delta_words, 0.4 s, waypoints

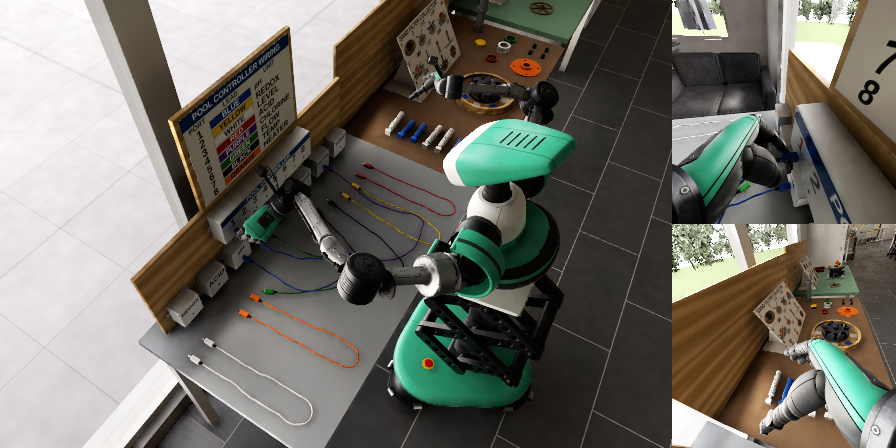R 290 1089 1435, -60 71 37, 52 0 85, 96, tips 15 -12 123, 21 106 124, 4 106 125, -13 107 122, -28 104 102. L -274 1143 853, -57 78 27, 45 1 89, 0, tips 13 -36 123, 16 -58 126, 7 -45 63, -10 -43 56, -22 -42 51. Base. Camera 1353, 0 79 61, 100 0 0

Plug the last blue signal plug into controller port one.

R left 2 down 1 away 1 tipaway 0t500500500i500500500m500500500r500500500l500500500 L left 1 near 1 cw 3 close 1t510466483i508538478m500500500r500500500l500500500 B500500500
